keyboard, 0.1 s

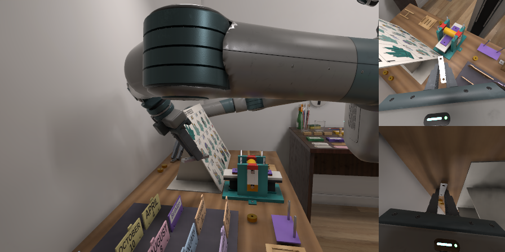R -76 346 1111, -31 71 -63, 89 0 -45, 17. L 12 211 700, 49 82 31, 52 1 -85, 17. Camera 363, -1 17 98, 100 3 0

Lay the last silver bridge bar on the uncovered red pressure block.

R> x17 L> d24 r3 w1 e6 x17
